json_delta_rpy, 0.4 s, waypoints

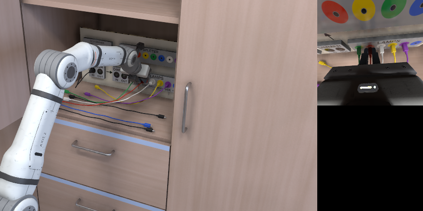R 811 -58 81, 74 -1 -67, -1 -100 0, 11. Base. Camera -530 -619 655, 85 31 -43, 36 -93 5

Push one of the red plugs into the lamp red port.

{"arm": {"position": {"x": 8.7, "y": -0.3, "z": -1.2}, "rotation": {"roll": 0.1, "pitch": -0.7, "yaw": 0.0}, "grip": 0.00}, "base": {"forward": -0.1, "left": 0.0, "turn_left": 0.0}}
